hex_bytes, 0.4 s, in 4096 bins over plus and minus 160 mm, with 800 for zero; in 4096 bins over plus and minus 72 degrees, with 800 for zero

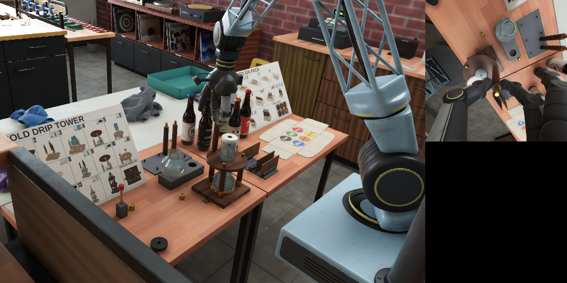R 68 500 1134, -2 100 3, -32 -3 95, 14, tips 0 -19 175, 30 95 176, 0 18 177, -30 102 174. Base. Camera 772, 5 46 89, 99 -10 0

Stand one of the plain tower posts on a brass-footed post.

8037FE8267FA7F4976FFF800800800800800800800800800800800800800800800
